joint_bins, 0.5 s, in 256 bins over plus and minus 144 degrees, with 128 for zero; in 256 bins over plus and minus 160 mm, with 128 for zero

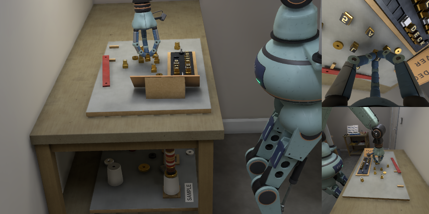R joints 8 36 99 14 45 -119, 499 -27 77, -5 17 -99, -19 97 17, 7, tips 0 -7 146, 12 6 147, -13 7 147. Torso joints 316. Base. Camera 390 1538 722, 4 -87 -49, -100 -2 -4

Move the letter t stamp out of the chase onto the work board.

128 132 122 130 131 124 0 128 127 128 127 129 127 128 128 128 128 128 128 128
